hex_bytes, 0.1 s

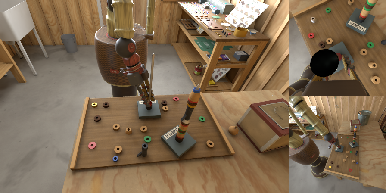R 40 537 533, 37 92 -13, -34 1 -94, 31. Camera 622, 3 69 72, 100 -4 0

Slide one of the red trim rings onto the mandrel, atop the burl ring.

800800800800800800AE6
